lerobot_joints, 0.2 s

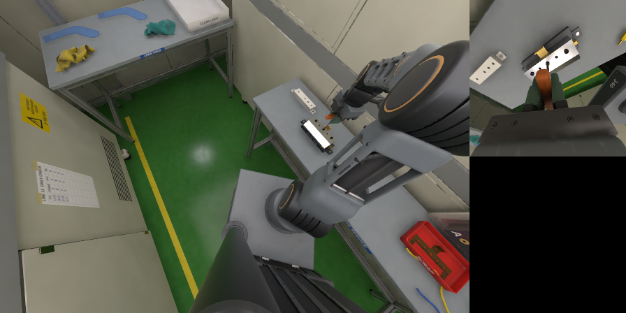R joints 19 14 115 0 51 54, 434 -126 150, -1 0 -100, -96 -29 1, 15. Torso joints 516. Base. Camera -6 179 667, 35 8 -93, 22 -98 0
{"j1.pos": 18.6, "j2.pos": 14.4, "j3.pos": 115.0, "j4.pos": -0.3, "j5.pos": 51.0, "j6.pos": 54.5, "grip.pos": 16, "t1.pos": 515.6, "forward.pos": 0.0, "left.pos": 0.0, "turn_left.pos": 0.0}

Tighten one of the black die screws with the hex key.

{"j1.pos": 18.6, "j2.pos": 14.5, "j3.pos": 115.0, "j4.pos": -0.2, "j5.pos": 50.9, "j6.pos": 62.9, "grip.pos": 0, "t1.pos": 515.5, "forward.pos": 0.0, "left.pos": 0.0, "turn_left.pos": 0.0}
